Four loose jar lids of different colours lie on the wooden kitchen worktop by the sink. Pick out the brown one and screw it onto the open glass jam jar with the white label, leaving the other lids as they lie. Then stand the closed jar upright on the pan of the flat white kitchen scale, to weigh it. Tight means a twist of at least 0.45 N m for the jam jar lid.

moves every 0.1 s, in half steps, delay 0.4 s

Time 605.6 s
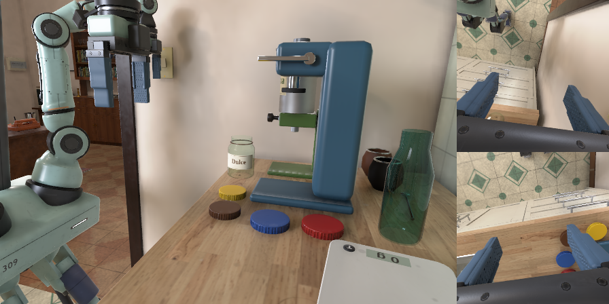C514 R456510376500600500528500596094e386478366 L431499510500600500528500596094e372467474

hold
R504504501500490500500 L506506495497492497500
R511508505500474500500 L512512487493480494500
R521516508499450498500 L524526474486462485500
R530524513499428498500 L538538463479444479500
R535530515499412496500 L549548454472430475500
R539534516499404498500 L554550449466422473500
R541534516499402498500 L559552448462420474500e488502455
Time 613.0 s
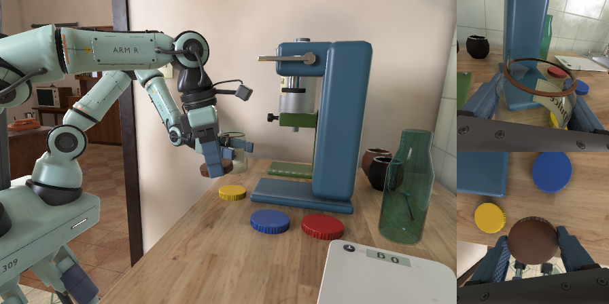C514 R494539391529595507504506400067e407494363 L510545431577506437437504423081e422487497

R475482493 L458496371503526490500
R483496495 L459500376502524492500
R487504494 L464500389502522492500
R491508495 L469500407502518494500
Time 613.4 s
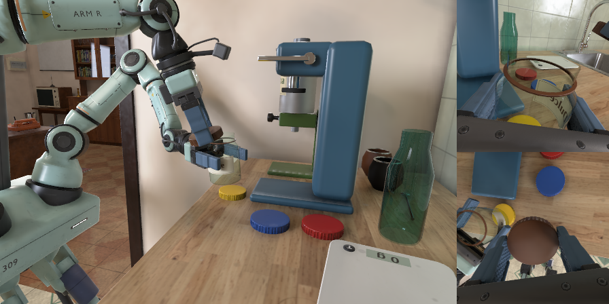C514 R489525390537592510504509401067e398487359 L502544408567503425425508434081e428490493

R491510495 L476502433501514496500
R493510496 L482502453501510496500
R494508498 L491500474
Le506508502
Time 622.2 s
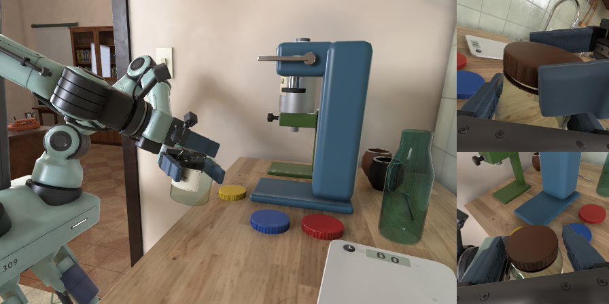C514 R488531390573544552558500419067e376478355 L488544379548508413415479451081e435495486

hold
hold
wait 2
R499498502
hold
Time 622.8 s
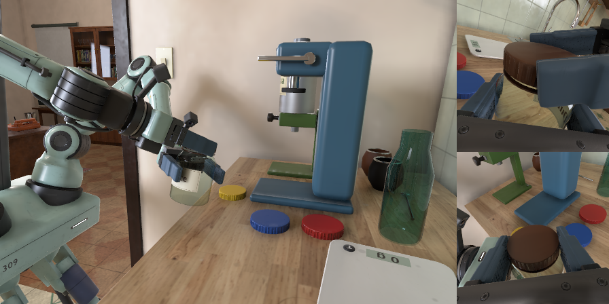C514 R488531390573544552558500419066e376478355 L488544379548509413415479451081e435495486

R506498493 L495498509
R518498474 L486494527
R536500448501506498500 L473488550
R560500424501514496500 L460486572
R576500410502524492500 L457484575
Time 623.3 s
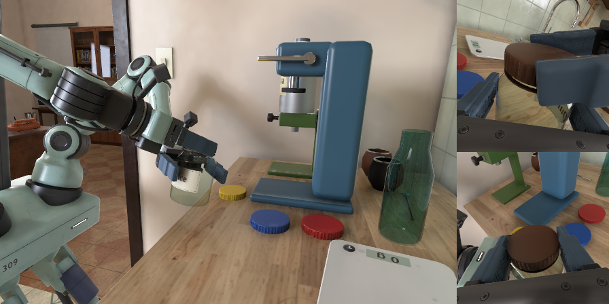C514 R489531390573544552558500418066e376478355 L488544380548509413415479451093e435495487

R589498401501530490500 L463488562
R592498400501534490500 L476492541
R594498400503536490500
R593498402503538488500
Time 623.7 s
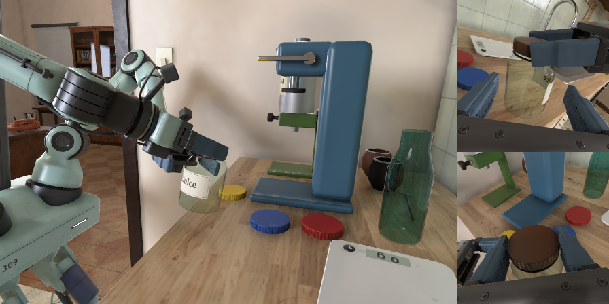C514 R498531378577542547552500415066e382481353 L482541391548509413415479451093e426488492

R593500402503538488500
R593498402501538488500
R593498404503536490500
R593498404503538490500
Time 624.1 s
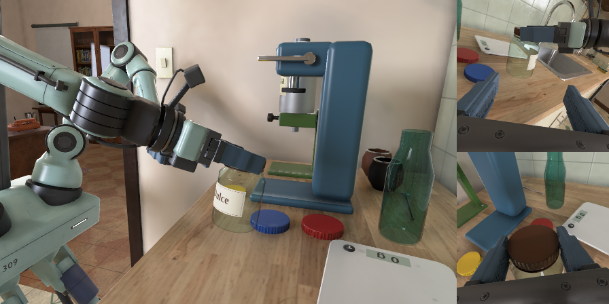C514 R514531361588537530533498406066e391487351 L479540396548509413415479451093e421484493

R593500404503538488500
R587498409501536488500
R577498416501532490500
R562500437500526492500
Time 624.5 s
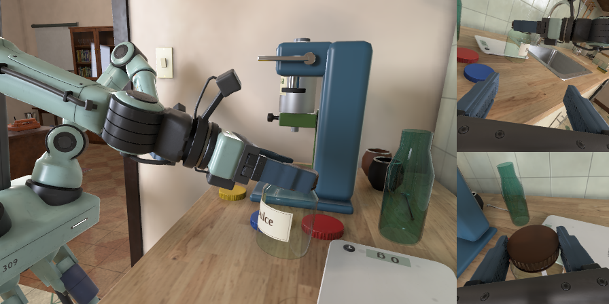C514 R530531343594531510512498401066e403496351 L479540396548509413415479451093e421484493

R542512462502516494500
R524520482501510496500
R510524493
R503518497
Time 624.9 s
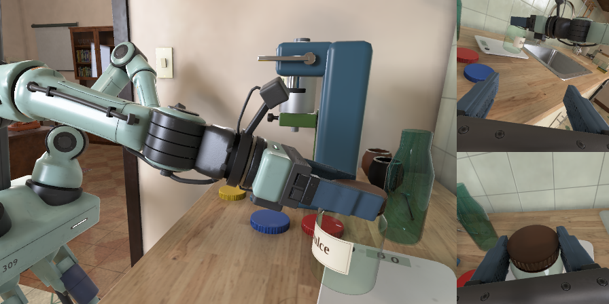C514 R544532328596526492492499400066e417510357 L479540396548509413415479451093e421484493

R500510500
hold
hold
R500504500500500500527
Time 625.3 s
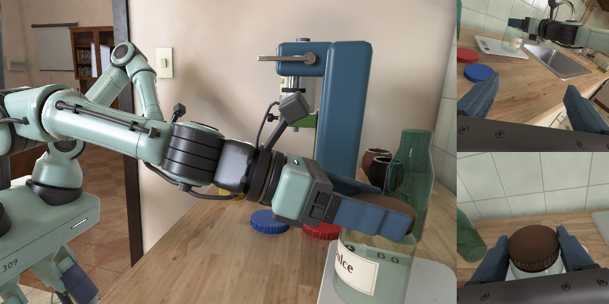C514 R547535326596524488487500401066e420515357 L479540396548509413415479451093e421484493

hold
R500504500
hold
R498500499
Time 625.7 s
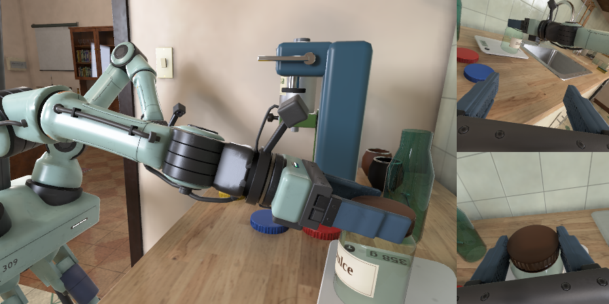C514 R547536326596524488487500401074e420515357 L479540396548509413415479451093e421484493

R485494500
R471486500
R460480503
R454480507
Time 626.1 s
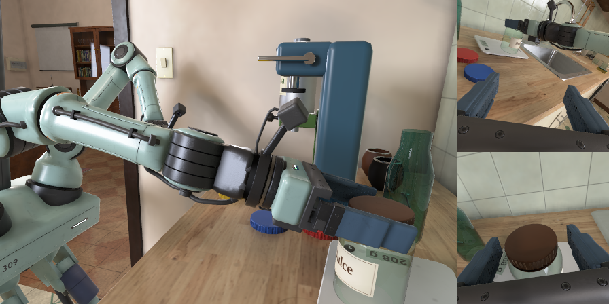C514 R547536326596524488487500401093e420515356 L479540396548509413415479451093e421485493

R455480510
R455476510
R445468511
R424462511
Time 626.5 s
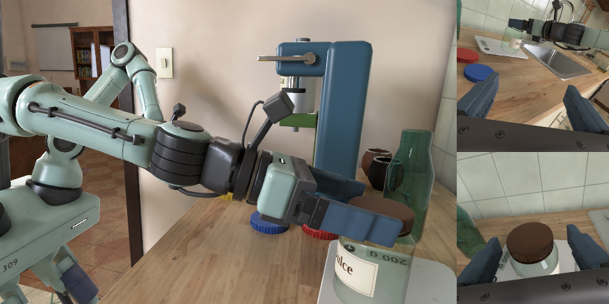C514 R541534326596524487487500401093e412509349 L479540396548509413415479451093e421484493

R413458512
R417462513
R436470513
R454480509
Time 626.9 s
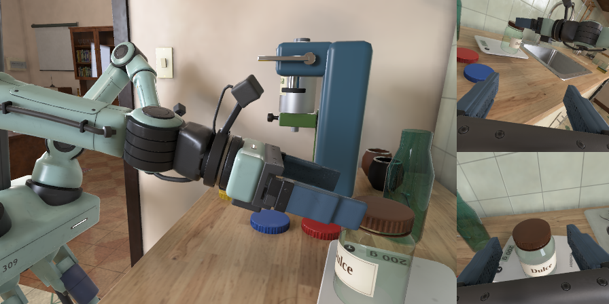C514 R531529327596524487487500401093e400505338 L479540396548509413415479451093e421485493

R474490505
R487496502 L500500500
hold
R500500500
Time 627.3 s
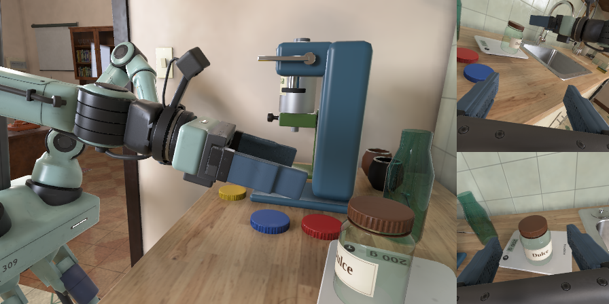C514 R519523329596524487487499401093e388497335 L479540396548509413415479451093e421485493

hold
hold
hold
hold
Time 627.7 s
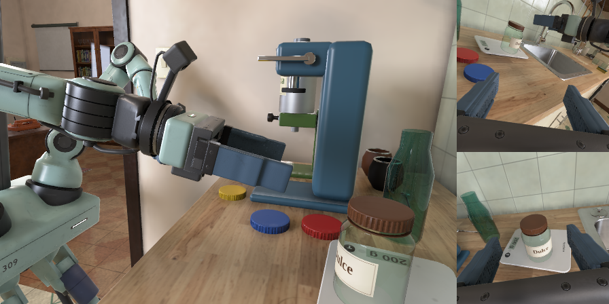C514 R517522330596524488487500401093e386496335 L479540396548509413415479451093e421484493

hold
hold
hold
hold
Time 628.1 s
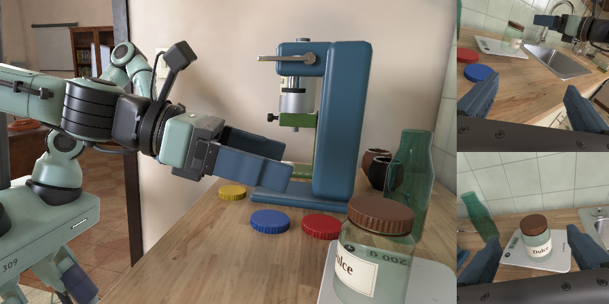C514 R517522329596524488487500401093e386496335 L479540396548509413415479451093e421484493

hold
hold
hold
hold
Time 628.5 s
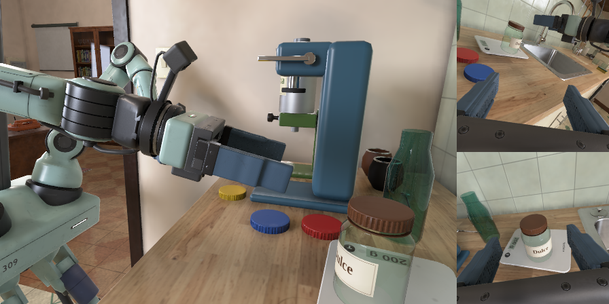C514 R517522329596524488487500401093e386496335 L479540396548509413415479451093e421484493

done
